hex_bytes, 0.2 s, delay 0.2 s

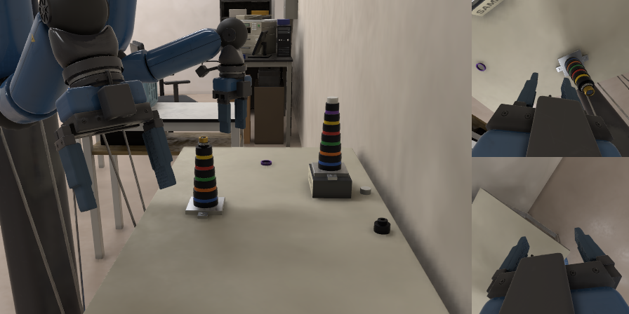R -130 203 532, 28 91 -32, -75 0 -66, 94. L -11 285 1179, -1 100 -1, -63 -1 -77, 49. Base. Camera 480, 0 30 95, 100 1 0

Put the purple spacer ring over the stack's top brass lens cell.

8008008008008008000007F75FD8E47E58046E67AF800800800
